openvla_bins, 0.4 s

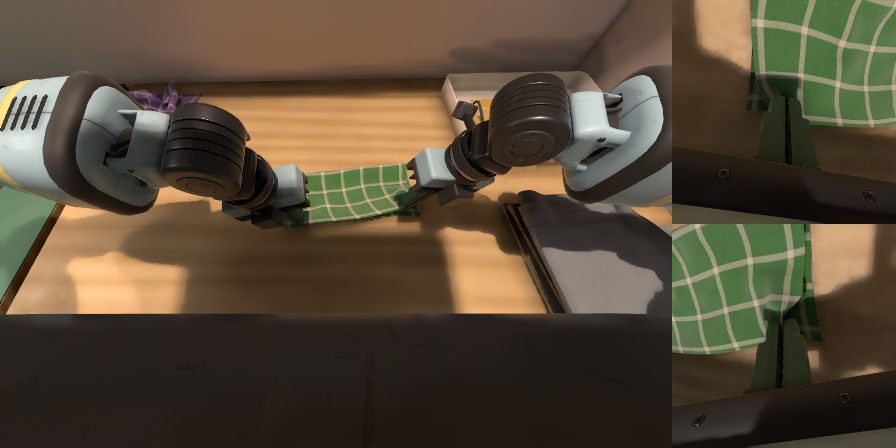R 134 -45 458, -33 30 90, 94 -1 35, 2. L -71 -17 447, 27 25 93, 95 -19 -23, 2. Base. Head 0 62. Camera 1220, 0 -47 -88

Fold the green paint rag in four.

129 133 129 129 127 128 0 128 133 129 129 128 128 0 128 128 128 128 128
